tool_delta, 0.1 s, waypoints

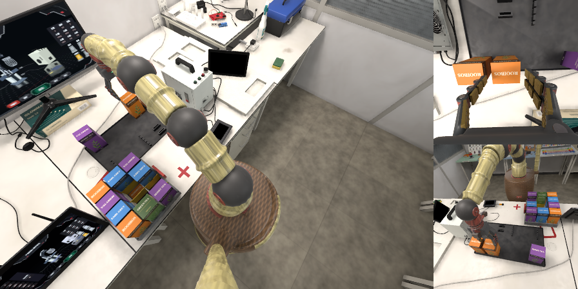R -523 749 708, 0 100 0, -61 0 -79, 91. Base. Camera 955, 1 90 45, 100 -1 0

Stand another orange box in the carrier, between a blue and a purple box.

R500500509500500500500 B500499500
